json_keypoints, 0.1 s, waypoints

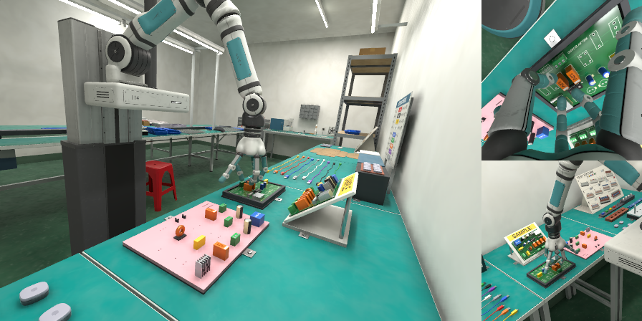R 527 132 50, 1 0 -100, 100 -4 1, 34, tips 0 -25 147, 111 -36 131, 15 20 146, -15 20 147, -109 -36 132. Base. Camera 850 -522 275, -47 86 -22, 86 50 9
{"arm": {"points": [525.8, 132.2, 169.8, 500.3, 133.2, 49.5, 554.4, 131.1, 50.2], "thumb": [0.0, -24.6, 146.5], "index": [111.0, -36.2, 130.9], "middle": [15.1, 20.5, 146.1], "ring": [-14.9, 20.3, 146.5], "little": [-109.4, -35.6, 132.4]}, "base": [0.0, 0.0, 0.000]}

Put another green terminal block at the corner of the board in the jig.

{"arm": {"points": [525.1, 129.6, 171.4, 503.2, 130.1, 50.9, 551.9, 128.4, 51.9], "thumb": [0.0, -22.1, 146.5], "index": [112.5, -36.6, 129.4], "middle": [13.7, 18.4, 146.0], "ring": [-13.1, 17.9, 146.4], "little": [-112.0, -36.0, 129.7]}}
